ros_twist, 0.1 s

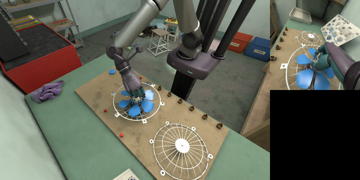R 510 8 157, -24 22 -95, 42 90 10, 10, tips 15 29 124, 15 65 126, 6 44 74, -10 40 66, -21 39 60. Base. Camera 795 263 626, -45 -48 -76, -70 71 -3

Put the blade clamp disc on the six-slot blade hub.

twist: {linear: {x: 0.022, y: 0.023, z: -0.001}, angular: {x: -0.08, y: -0.69, z: -0.14}}
gripper: {position: 0.010}
thumb: {thumb_x: 0.000, thumb_y: 0.000, thumb_z: 0.000}
index: {index_x: 0.000, index_y: 0.000, index_z: 0.000}
middle: {middle_x: 0.000, middle_y: 0.000, middle_z: 0.000}
ring: {ring_x: 0.000, ring_y: 0.000, ring_z: 0.000}
little: {little_x: 0.000, little_y: 0.000, little_z: 0.000}
cmd_vel: {linear: {x: 0.000, y: 0.000}, angular: {z: 0.00}}
